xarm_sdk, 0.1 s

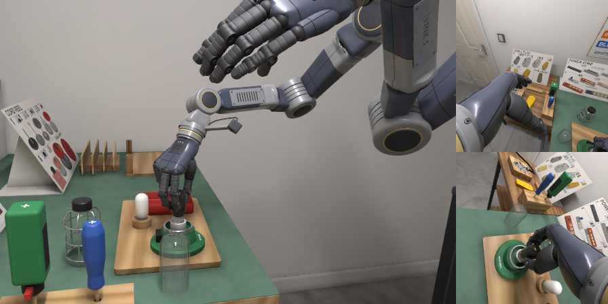R 530 -218 120, 0 -1 -100, 67 74 -1, 25, tips 15 26 124, 24 66 125, 6 66 125, -10 41 57, -22 42 51. L 500 106 423, 42 -47 -78, -80 -59 -7, 96, tips 15 12 123, 21 -106 124, 4 -106 125, -13 -107 122, -28 -104 102. Base. Camera 623 548 423, -25 -94 -23, -97 24 5
right.set_servo_cartesian([530.2, -217.6, 120.3, -179.4, 0.6, 137.8])
right.set_gripper_position(223)
right.move_thumb(14.7, 25.7, 124.4)
right.move_index(24.4, 65.6, 125.3)
right.move_middle(6.1, 66.3, 125.0)
right.move_ring(-9.6, 41.4, 56.8)
right.move_little(-21.7, 41.5, 51.4)
left.set_servo_cartesian([500.2, 105.5, 423.0, -174.6, -38.6, -56.8])
left.set_gripper_position(850)
left.move_thumb(15.0, 12.0, 123.1)
left.move_index(21.1, -105.6, 124.2)
left.move_middle(4.0, -106.2, 125.3)
left.move_ring(-12.6, -106.9, 121.5)
left.move_little(-28.2, -104.4, 102.2)
base.move(0.0, 0.0, 0.0)

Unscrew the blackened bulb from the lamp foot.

right.set_servo_cartesian([530.4, -218.6, 119.5, -179.7, 0.0, 161.9])
right.set_gripper_position(90)
right.move_thumb(15.5, 41.4, 120.5)
right.move_index(22.9, 57.2, 123.2)
right.move_middle(5.6, 58.2, 122.4)
right.move_ring(-9.7, 41.5, 56.7)
right.move_little(-21.4, 41.9, 50.5)
left.set_servo_cartesian([500.2, 105.4, 423.0, -174.6, -38.6, -56.7])
